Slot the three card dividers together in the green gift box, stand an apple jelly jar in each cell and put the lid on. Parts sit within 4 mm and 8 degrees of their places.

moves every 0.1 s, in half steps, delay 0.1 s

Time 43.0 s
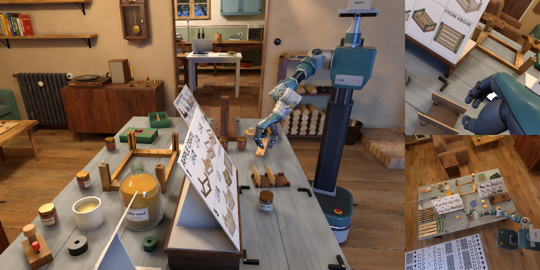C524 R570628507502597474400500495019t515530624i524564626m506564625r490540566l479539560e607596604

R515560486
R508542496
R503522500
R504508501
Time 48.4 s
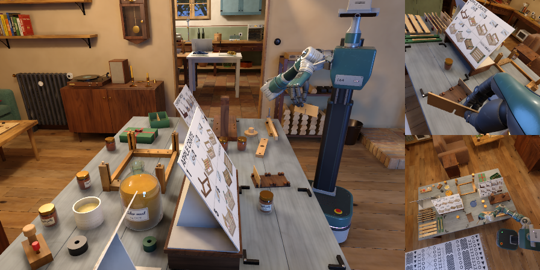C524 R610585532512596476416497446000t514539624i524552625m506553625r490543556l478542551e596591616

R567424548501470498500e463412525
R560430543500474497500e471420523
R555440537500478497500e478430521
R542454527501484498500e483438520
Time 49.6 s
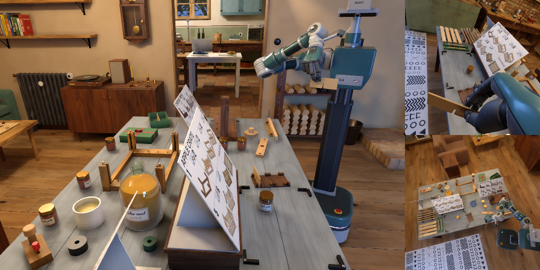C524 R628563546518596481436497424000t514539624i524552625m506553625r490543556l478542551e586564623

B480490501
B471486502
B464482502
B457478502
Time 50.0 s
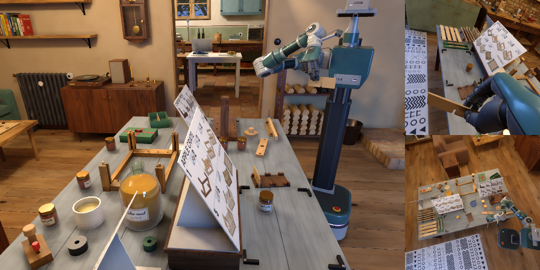C524 R629563553518596481436497423000t514539624i524552625m506553625r490543556l478542551e586564630

B451476502
B446473503
B441471504
B437469504
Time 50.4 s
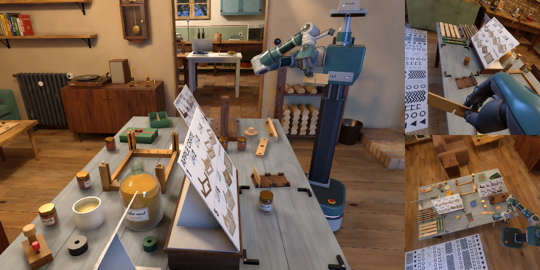C524 R630563575518596481436497423000t514539624i524552625m506553625r490543556l478542551e587564651

B435468504
B434467504
B434466504
B434467503
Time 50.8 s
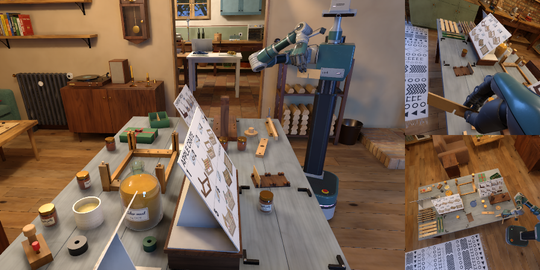C524 R631563603519596481437497422000t514539624i524552625m506553625r490543556l478542551e587564679

B436468503
B439470503
B443471504
B448474503
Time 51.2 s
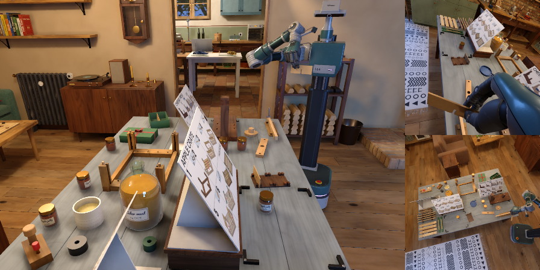C524 R632563632519596481438497422000t514539624i524552625m506553625r490543556l478542551e587564707

B453477503
B460481502
B467484502
B476488502
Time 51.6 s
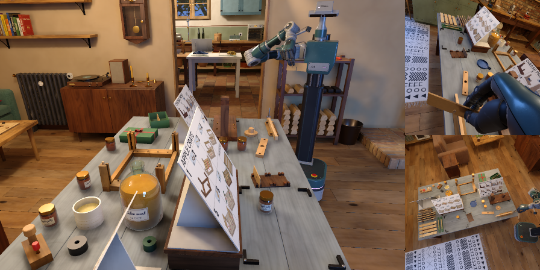C524 R632563653519596481439497421000t514539624i524552625m506553625r490543556l478542551e587564728

R503500500 B484491501
B492496501
B498497500
B502496500
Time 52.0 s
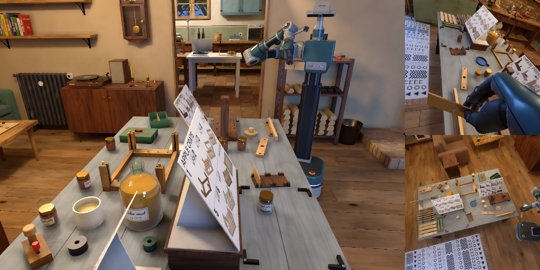C524 R633563662519596481439497421000t514539624i524552625m506553625r490543556l478542551e587564736

B504491500
B505486501
B507481501
B508477501
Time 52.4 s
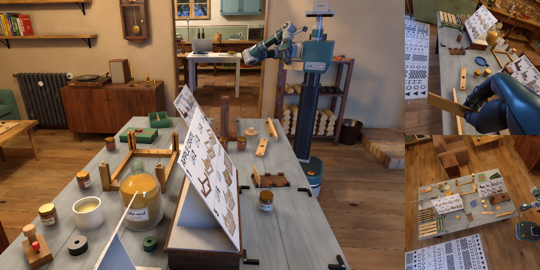C524 R630563661519596482439497421000t514539624i524552625m506553625r490543556l478542551e584564736

B510473500
B511469501
B513465501
B515462502
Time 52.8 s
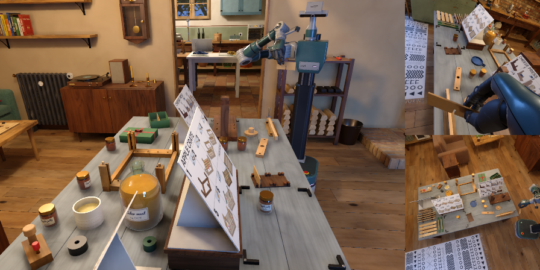C524 R618563662519596482439497421000t514539624i524552625m506553625r490543556l478542551e573564737

B516459501
Rt502513495i498494498 B517456502
B518453502
B519450502
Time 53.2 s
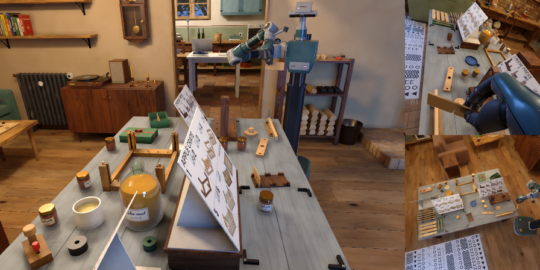C524 R601563663519596482439497421000t514539624i524552625m506553625r490543556l478542551e555564738

B520447501
B521446502
B522444502
B522443502
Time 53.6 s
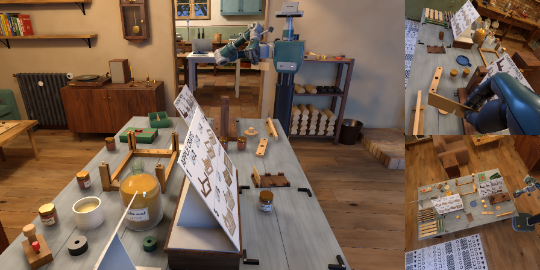C524 R579563664519596482440497420000t515540624i523552626m506553625r490543556l478542551e533564738

B522442502
B522442502
B522442502
B522442502
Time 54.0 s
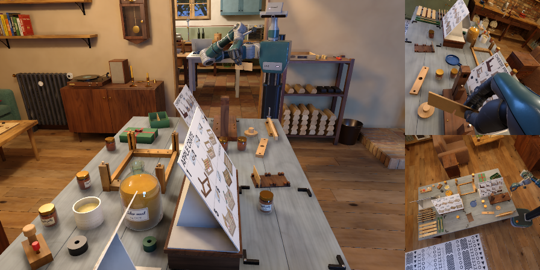C524 R554563665519596482440497420000t515540624i523552626m506553625r490543556l478542551e508564739

B522442502
B522443502
B522444502
B521446502
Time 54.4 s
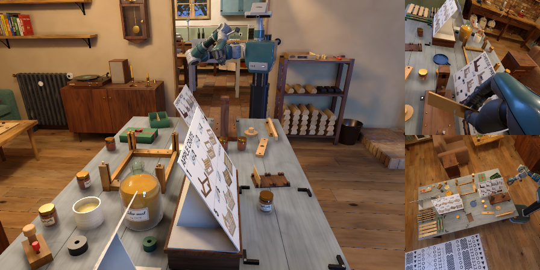C524 R530563666519596482441497419000t515540624i523552626m506553625r490543556l478542551e482564739

B520447502
Rt501512496i499492497 B519450502
B518452502
B517455502
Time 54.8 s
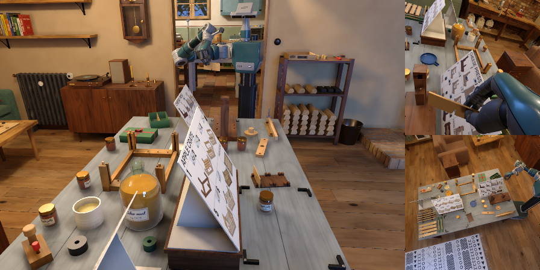C524 R507563667520596482441497419000t515539624i524552626m506553625r490543556l478542551e459564740

B516458502
Ri498494498 B515462501
B514465501
B512469501
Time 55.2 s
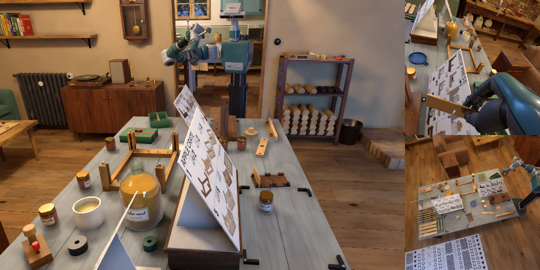C524 R489563667520596482442497419000t514539624i524551625m506553625r490543556l478542551e441564740

B510473501
B509477501
B507481501
B506486501
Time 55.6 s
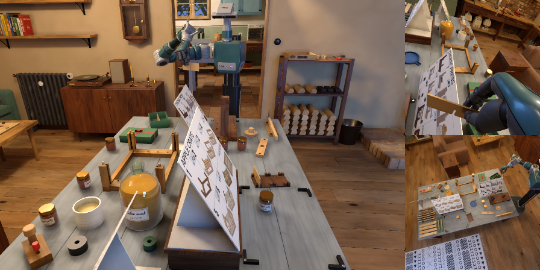C524 R477563667520596482442497419000t514539624i524551626m506553625r490543556l478542551e429564740

B504490500
hold
hold
hold
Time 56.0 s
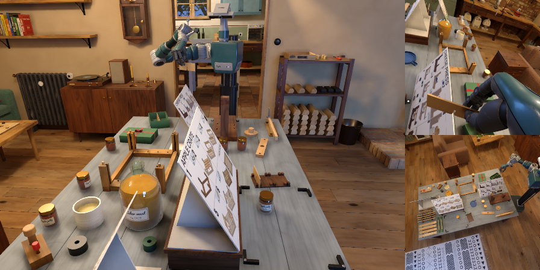C524 R472563667520596482442497419000t514539624i524551626m506553625r490543556l478542551e424564740

hold
hold
hold
R487512501498494499500
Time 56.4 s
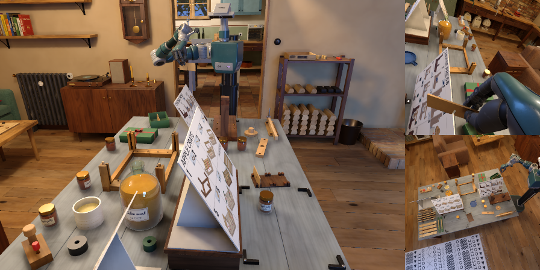C524 R472563667520596482442497419000t514539624i524551626m506553625r490543556l478542551e424564740

R472524502496486495500
R453540503494478491500
R443546504493472490500
R437554502492468487500
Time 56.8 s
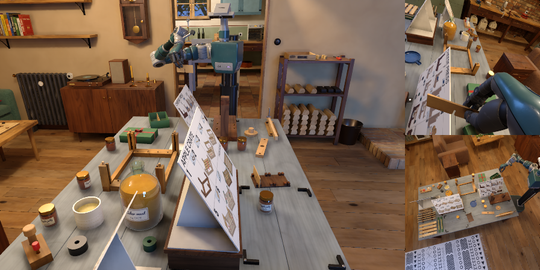C524 R467568667524595483449497414000t514539624i524551626m506553625r490543556l478542551e421569749

R436556501492466487500
R436556501492466487500
R436554501491466491500
R431558500493468503500
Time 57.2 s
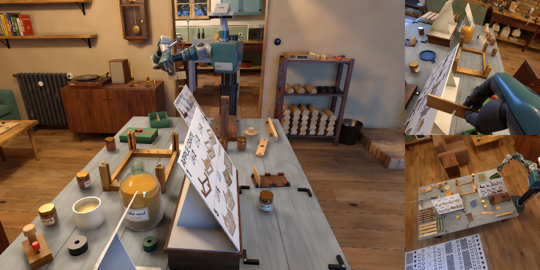C524 R454579667537592486471497404000t514539624i524551626m506553625r490543556l478542551e419575767

R427564499497470515500
R428566500498470523500
R433562501500470524500
R437560502499470526500
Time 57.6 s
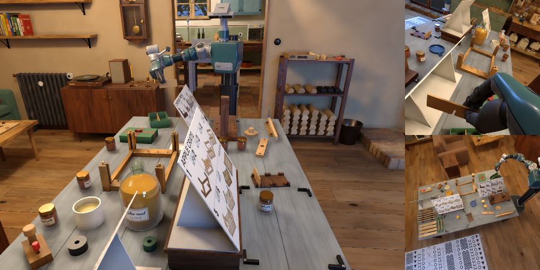C524 R439592667534594491493493401000t514539624i524551626m506553625r490543556l478542551e419578772

R443560501500470524500
R453570501499476522500
R463580500500482517500
R479596502500490510500
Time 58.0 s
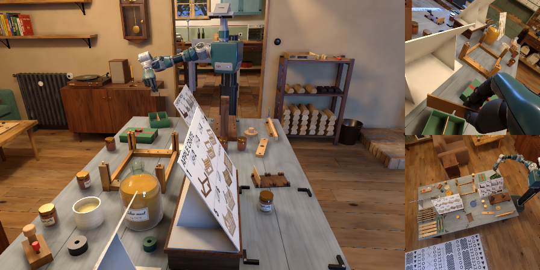C524 R426605666520598495514492401000t514539624i524551626m506553625r490543556l478542551e420581771

R492602501t502512496i498493497
R500598503
R503584502e509524504
R504564501e506516502
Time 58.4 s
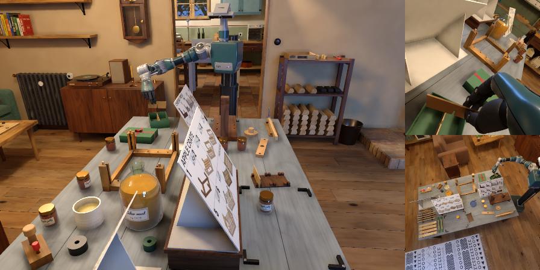C524 R422625666516599496519493402000t514539624i524551625m506553625r490543556l478542551e422587772

R503544500
R503524502
hold
hold
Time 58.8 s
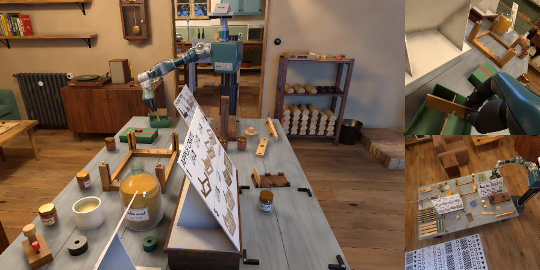C524 R423636666516599496519493402000t514539624i524551625m506553625r490543556l478542551e423590772

hold
hold
R503500502499504502500
R504502505499508502500
R504506505
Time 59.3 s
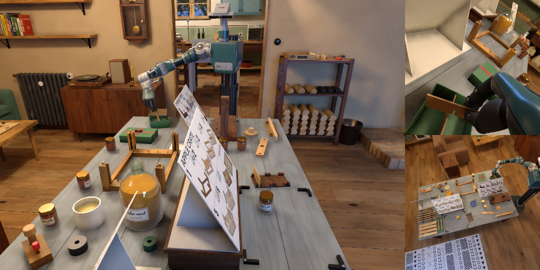C524 R423636666516599496518493402000t514539624i524551625m506553625r490543556l478542551e423590773

R503508502
R503510500
R503508500
R504508501
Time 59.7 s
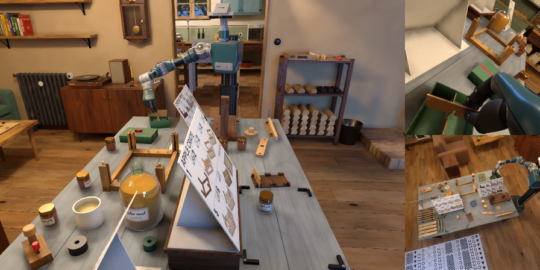C524 R423638667515599495515493401000t514539624i524551625m506553625r490543556l478542551e423590774

R503506502
R505506503
R506504502
R506506502500500497500
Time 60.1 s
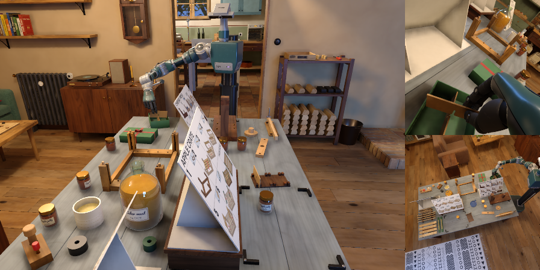C524 R423640667515599495515493401000t514539624i524551625m506553625r490543556l478542551e423591774

R504508501501500496500
R500508500502500494500
R496508499501500491500
R496508499501500491500
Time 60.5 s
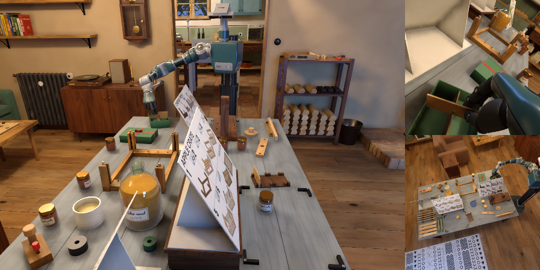C524 R423641667518598496515493401000t514539624i524551625m506553625r490543556l478542551e424592773

R497512500501500491500
R500510500503500492500
R500512500502502494500
R500510500501502496500t503513495
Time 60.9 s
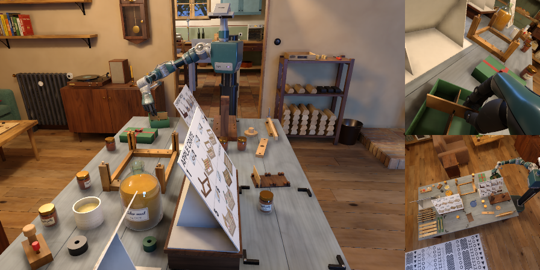C524 R422644667525597497515493401000t514539624i524551625m506553625r490543556l478542551e424594771

R502512501501500496500
R502510501
R502510501
R502510501
